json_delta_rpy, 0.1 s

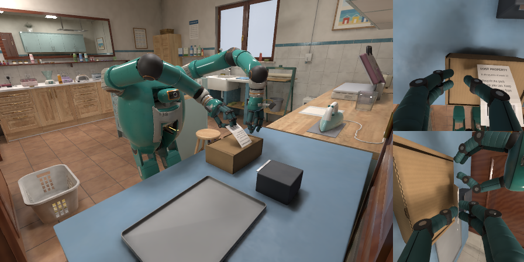R 516 60 157, 86 2 -50, 50 6 86, 0, tips 0 -9 144, 12 8 146, -12 7 146. L 579 142 132, 0 0 -100, 3 -100 0, 18, tips 0 18 145, 12 -17 147, -12 -16 146. Base. Camera 1014 -604 447, -69 63 -36, 68 73 -2

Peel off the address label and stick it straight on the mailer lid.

{"right": {"position": {"x": -3.0, "y": 0.0, "z": -5.9}}, "left": {"position": {"x": 0.6, "y": -11.6, "z": -0.7}}}
